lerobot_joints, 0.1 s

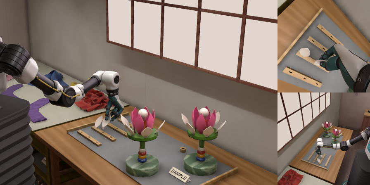R joints 43 4 54 1 -92 22, 558 -268 93, -47 21 -86, 78 -36 -51, 0, tips 15 38 125, 24 50 125, 6 53 126, -10 40 62, -21 40 56. Torso joints 430. Base. Camera -1087 -1291 915, 84 43 -33, 46 -89 1
{"j1.pos": 43.4, "j2.pos": 4.3, "j3.pos": 54.3, "j4.pos": 0.6, "j5.pos": -91.9, "j6.pos": 21.7, "grip.pos": 0, "thumb_x.pos": 15.0, "thumb_y.pos": 38.2, "thumb_z.pos": 125.0, "index_x.pos": 24.2, "index_y.pos": 50.2, "index_z.pos": 125.4, "middle_x.pos": 6.4, "middle_y.pos": 52.5, "middle_z.pos": 125.7, "ring_x.pos": -9.8, "ring_y.pos": 40.4, "ring_z.pos": 61.6, "little_x.pos": -21.4, "little_y.pos": 40.0, "little_z.pos": 55.6, "t1.pos": 429.8, "forward.pos": 0.0, "left.pos": 0.0, "turn_left.pos": 0.0}

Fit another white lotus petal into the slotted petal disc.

{"j1.pos": 42.6, "j2.pos": 5.1, "j3.pos": 56.5, "j4.pos": 1.6, "j5.pos": -93.3, "j6.pos": 19.8, "grip.pos": 0, "thumb_x.pos": 15.2, "thumb_y.pos": 44.8, "thumb_z.pos": 122.8, "index_x.pos": 23.0, "index_y.pos": 47.0, "index_z.pos": 124.0, "middle_x.pos": 6.2, "middle_y.pos": 49.9, "middle_z.pos": 124.1, "ring_x.pos": -9.7, "ring_y.pos": 40.2, "ring_z.pos": 62.2, "little_x.pos": -21.1, "little_y.pos": 40.0, "little_z.pos": 55.5, "t1.pos": 429.8, "forward.pos": 0.0, "left.pos": -0.1, "turn_left.pos": 0.0}
